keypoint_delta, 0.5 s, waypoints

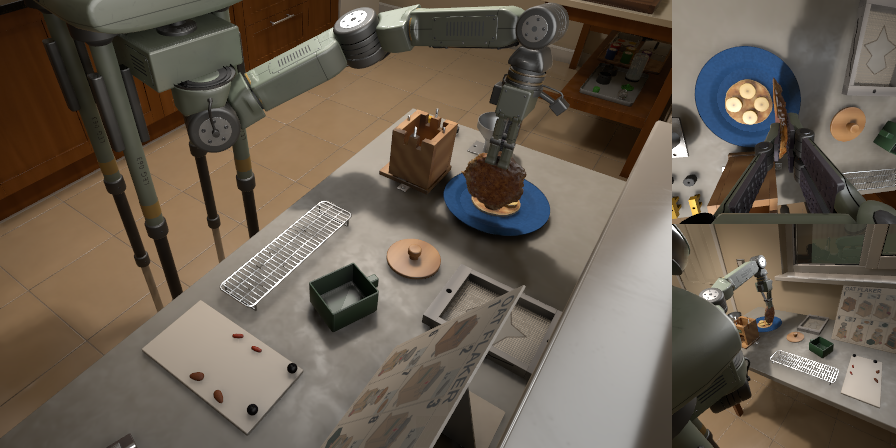R 326 552 808, -9 99 -12, -55 -15 -82, 6. Base. Camera 711, 1 67 74, 100 -1 0

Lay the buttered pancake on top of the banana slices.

R536570547516500521511505513
